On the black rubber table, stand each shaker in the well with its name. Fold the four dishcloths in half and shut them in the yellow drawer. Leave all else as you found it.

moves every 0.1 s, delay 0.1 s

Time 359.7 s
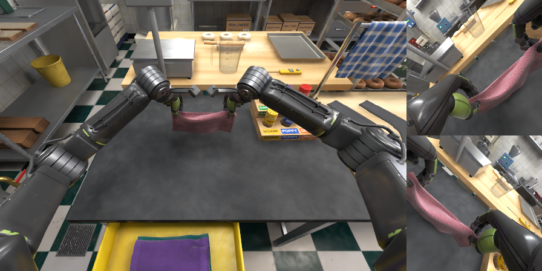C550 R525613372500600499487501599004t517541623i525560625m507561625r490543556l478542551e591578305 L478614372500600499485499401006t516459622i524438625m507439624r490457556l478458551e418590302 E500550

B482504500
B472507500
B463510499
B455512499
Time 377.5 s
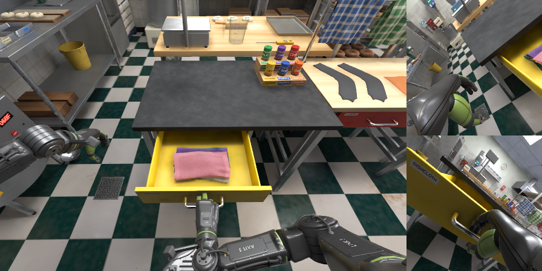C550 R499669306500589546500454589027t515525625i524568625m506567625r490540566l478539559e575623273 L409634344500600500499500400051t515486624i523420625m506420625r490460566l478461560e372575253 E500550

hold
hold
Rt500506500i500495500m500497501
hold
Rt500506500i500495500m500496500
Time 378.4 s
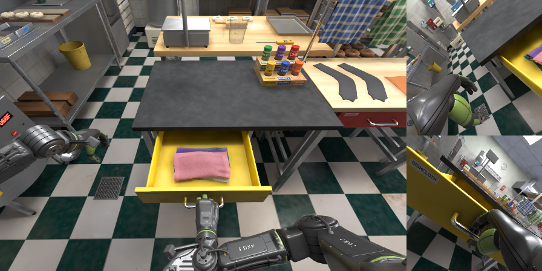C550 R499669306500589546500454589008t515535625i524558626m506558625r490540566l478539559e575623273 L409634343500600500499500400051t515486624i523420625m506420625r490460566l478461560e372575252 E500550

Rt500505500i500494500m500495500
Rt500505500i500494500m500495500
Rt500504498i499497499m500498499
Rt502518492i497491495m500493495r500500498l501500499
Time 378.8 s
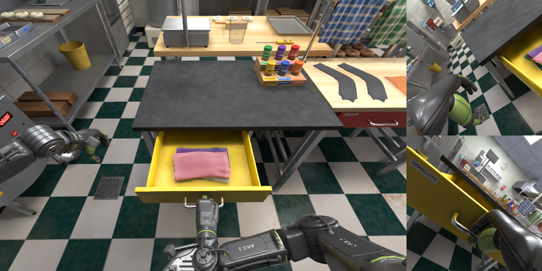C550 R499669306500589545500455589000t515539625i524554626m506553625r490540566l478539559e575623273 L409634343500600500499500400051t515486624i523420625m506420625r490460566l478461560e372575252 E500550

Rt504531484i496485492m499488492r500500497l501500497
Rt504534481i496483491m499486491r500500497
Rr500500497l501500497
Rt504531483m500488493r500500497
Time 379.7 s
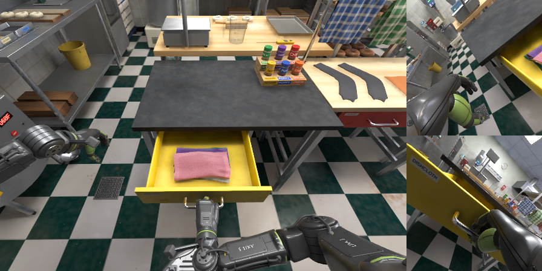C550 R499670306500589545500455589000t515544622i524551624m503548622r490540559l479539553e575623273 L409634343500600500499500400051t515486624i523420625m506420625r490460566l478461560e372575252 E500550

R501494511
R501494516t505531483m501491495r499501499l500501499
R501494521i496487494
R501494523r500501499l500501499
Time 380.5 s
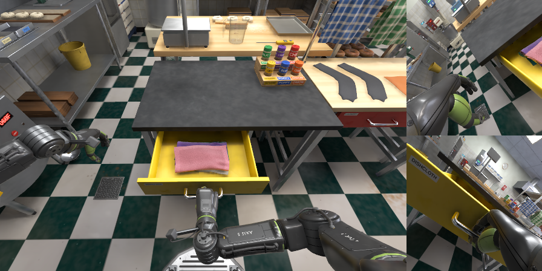C550 R499670319500589545500455589000t516542623i521550624m507546621r490542556l478542551e575620278 L409634344500600500499500400051t515486624i523420625m506420625r490460566l478461560e372575253 E500550

R501494527
R501494527t504534481m498492494
R501494527
R502494527
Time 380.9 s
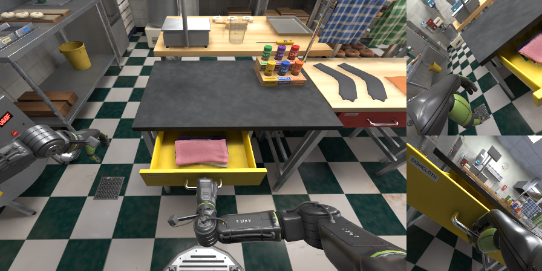C550 R499670328500589545500455589000t516542623i524549624m506545621r490543556l478542551e574619281 L409634344500600500499500400051t515486624i523420625m506420625r490460566l478461560e372575253 E500550

R502494527
R502494527
R502493527
R502493527
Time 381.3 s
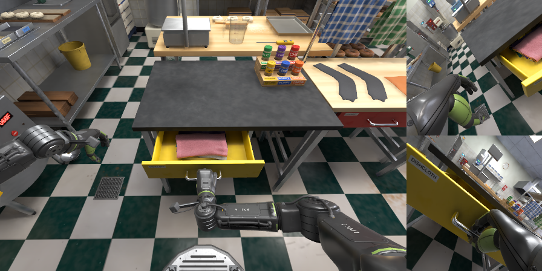C550 R499670338500589545500455589000t516542623i524549624m506545621r490543556l478542551e574617283 L409634343500600500499500400051t515486624i523420625m506420625r490460566l478461560e372575253 E500550

R502493527
R502493527
R502493527
R503493527
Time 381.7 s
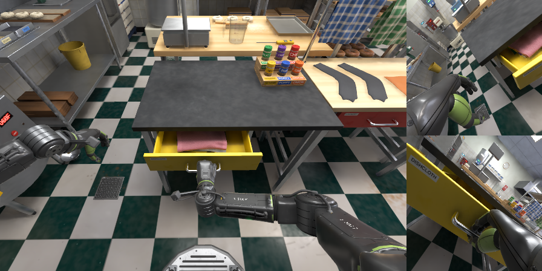C550 R499670347500589545500455589000t516542623i524549624m506545621r490543556l478542551e572615286 L409634343500600500499500400051t515486624i523420625m506420625r490460566l478461560e372575252 E500550

R503493527
R503493527
R503493527
R503493527
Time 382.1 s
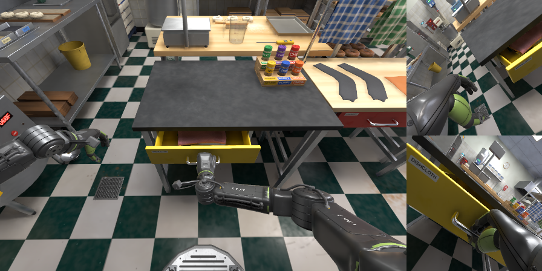C550 R499670356500589545500455589000t516542623i524549624m506545621r490543556l478542551e569614289 L409634343500600500499500400051t515486624i523420625m506420625r490460566l478461560e372575252 E500550

R503493526
R503493524
R504492522
R504492520
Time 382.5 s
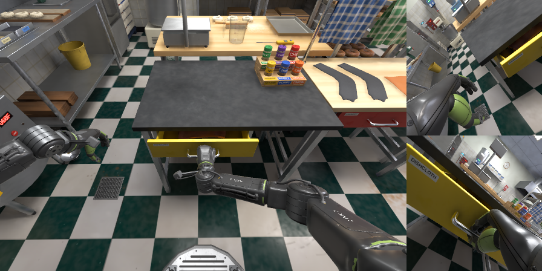C550 R499670365500589545500455589000t517542623i524549624m506545621r490543556l478542551e566612291 L409634343500600500499500400051t515486624i523420625m506420625r490460566l478461560e372575252 E500550

R504492517
R504492514
hold
hold
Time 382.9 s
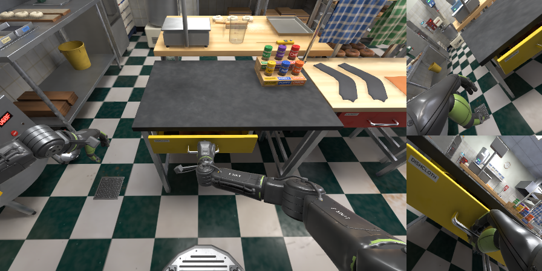C550 R499670369500589545500455589000t517542623i524549624m506545621r490543556l478542551e565611292 L409634343500600500499500400051t515486624i523420625m506420625r490460566l478461560e372575252 E500550

hold
R504492506
R504492507
R504492509
R504492510
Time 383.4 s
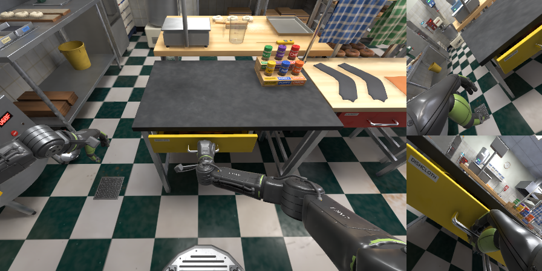C550 R499670370500589545500455589000t517542623i524549624m506545621r490543556l478542551e564611293 L409634343500600500499500400051t515486624i523420625m506420625r490460566l478461560e372575252 E500550

R504492511
R504492511
R504492511
R504492511
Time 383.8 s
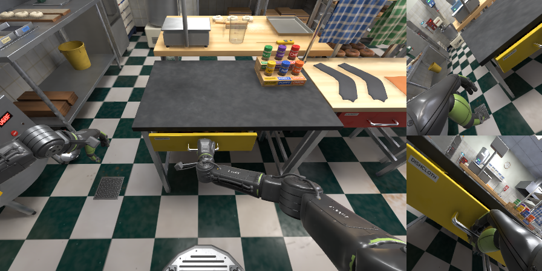C550 R499670373500589545500455589000t517542623i524549624m506545621r490543556l478542551e563611293 L409634343500600500499500400051t515486624i523420625m506420625r490460566l478461560e372575252 E500550

R504492511
R505492511
R505492510
R505492510
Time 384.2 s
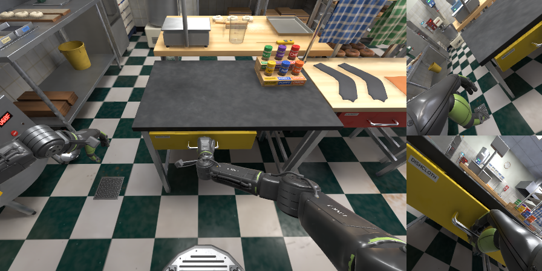C550 R499670375500589545499455589000t517542623i524549624m506545621r490543556l478542551e562610294 L409634343500600500499500400051t515486624i523420625m506420625r490460566l478461560e372575252 E500550

R505492511
R505492511
R505492511
R505492511
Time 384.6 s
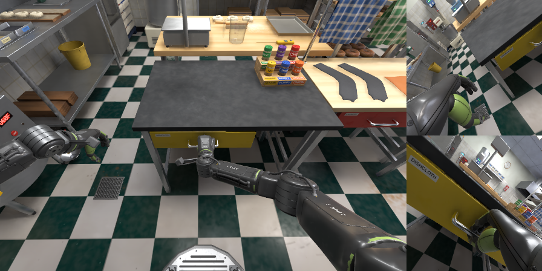C550 R499670377500589545499455589000t517542623i524549624m506545621r490543556l478542551e560609295 L409634343500600500499500400051t515486624i523420625m506420625r490460566l478461560e372575252 E500550

R505492511
R505492511
R505492511
R505492511
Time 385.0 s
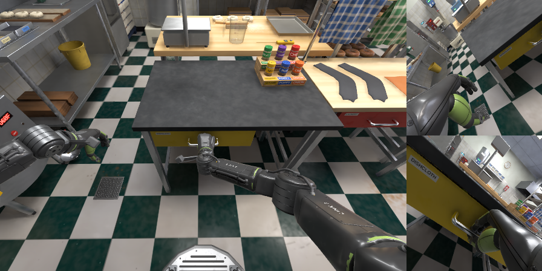C550 R499670380500589545499455589000t517542623i524549624m506545621r490543556l478542551e559609295 L409634343500600500499500400051t515486624i523420625m506420625r490460566l478461560e372575252 E500550

R505491512m499493495
R505491513
R505491514
R501499499500500500500
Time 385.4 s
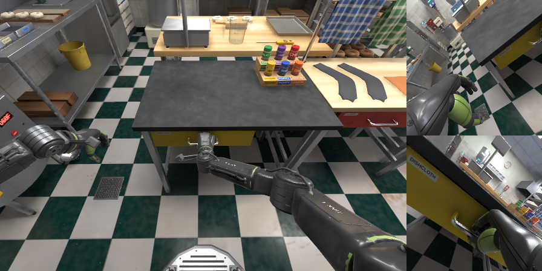C550 R499671382500589545499455589000t516540624i523547623m505543619r490543556l478542551e557609296 L409634344500600500499500400051t515486624i523420625m506420625r490460566l478461560e372575253 E500550

Ri496489494m500495497
Rt504533482i495487493
Rt504530484i495485492
hold
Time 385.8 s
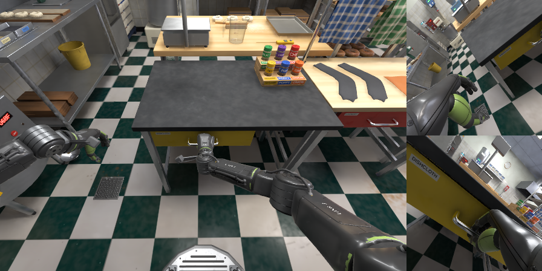C550 R498671380499589545499455589000t516544623i524549624m505543620r490543556l478542551e557609295 L409634343500600500499500400051t515486624i523420625m506420625r490460566l478461560e372575252 E500550

hold
R502495502t502518492i497491496m500497498
R502495501t500502500i500499500m500499500
R501494501t500499500i501501500m500502500
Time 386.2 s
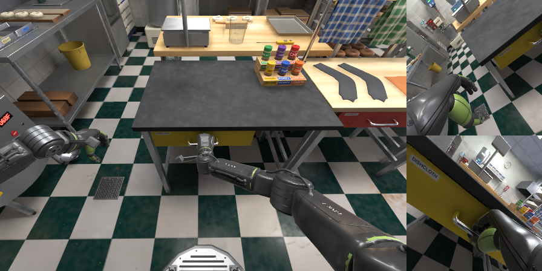C550 R498671380500589545499455589000t516543623i523550624m506543620r490543556l478542551e558609295 L409634343500600500499500400051t515486624i523420625m506420625r490460566l478461560e372575252 E500550

R501494500t499497499i501503499m500504500
R501495499t499493499i501509500m500512502r500499502l500499501
R501495498t499488500i501513501m500517504r500499504l500499503
R502496497t499488500i500511501m501519504
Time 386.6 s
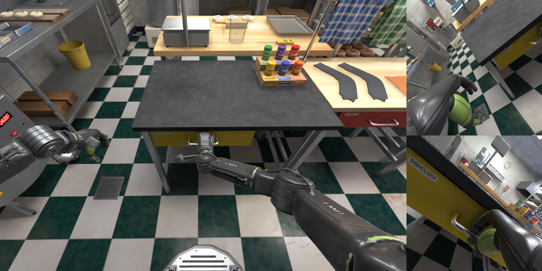C550 R498670380499589545499455589003t516535623i524556624m506549621r490542557l478541552e559609295 L409634343500600500499500400051t515486624i523420625m506420625r490460566l478461560e372575252 E500550

R503497499t499494501i499507501m500519504r500499506l501499505
R503497500t500499500m500518503
R502496501t500502500m500516502r500500503l500500503
R503494501m500515502r500500502l500500502
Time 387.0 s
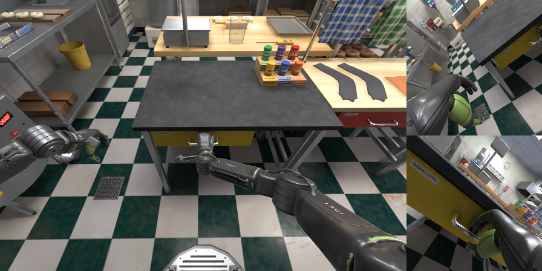C550 R498669379499589546499454589023t515527624i524565625m506563624r490541563l479540557e559609295 L409634343500600500499500400051t515486624i523420625m506420625r490460566l478461560e372575253 E500550

R503491500r500500502l500500502
R503487498m501511502
R503485495r500499501
R502480489l501499501
